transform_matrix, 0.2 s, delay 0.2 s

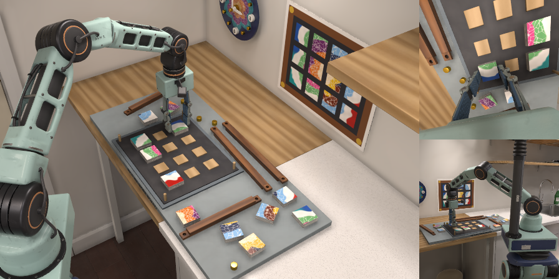R 389 499 57, 0 0 -100, -91 -42 0, 51. Base. Camera 324 -676 1000, 11 75 -65, 99 -14 0
matrix: 0.421 -0.907 0.004 0.389 -0.907 -0.421 -0.001 0.499 0.002 -0.003 -1.000 0.057; gripper: 0.051
base: 0.000 0.000 0.000

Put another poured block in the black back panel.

matrix: 0.430 -0.903 0.004 0.358 -0.903 -0.430 0.001 0.524 0.000 -0.004 -1.000 0.079
